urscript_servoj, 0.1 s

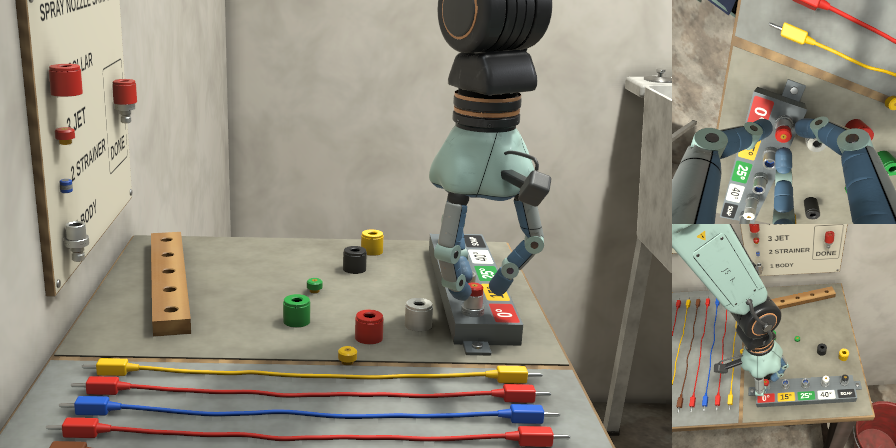R joints 35 21 136 15 18 -51, 255 -194 58, 0 0 -100, 100 3 0, 27, tips 0 -22 147, 19 10 147, -19 11 147. Torso joints 272. Camera 229 575 373, 19 -92 -33, -98 -21 2
servoj([0.6051, 0.3649, 2.3689, 0.2666, 0.3064, -0.8835])
rq_move(206)
set_thumb([0.000, -0.022, 0.147])
set_index([0.019, 0.010, 0.147])
set_middle([-0.019, 0.011, 0.147])
set_torso([0.272])

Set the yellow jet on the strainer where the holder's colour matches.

servoj([0.5659, 0.3166, 2.3553, 0.2125, 0.3631, -0.7628])
rq_move(204)
set_index([0.019, 0.011, 0.147])
